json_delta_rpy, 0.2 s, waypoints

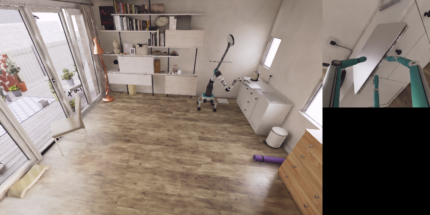R 809 -189 834, 89 2 -46, -46 -10 -88, 70, tips 0 -41 200, 36 21 199, -36 21 200. Base. Camera -711 -3594 2214, -13 83 -54, 99 16 0

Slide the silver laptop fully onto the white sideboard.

{"arm": {"position": {"x": 80.6, "y": 2.7, "z": 0.0}, "rotation": {"roll": 3.3, "pitch": 1.7, "yaw": -2.0}, "index": {"index_x": 0.3, "index_y": 0.2, "index_z": 0.0}, "middle": {"middle_x": 0.3, "middle_y": -0.1, "middle_z": 0.0}}, "base": {"forward": 0.4, "left": 0.2, "turn_left": 0.0}}
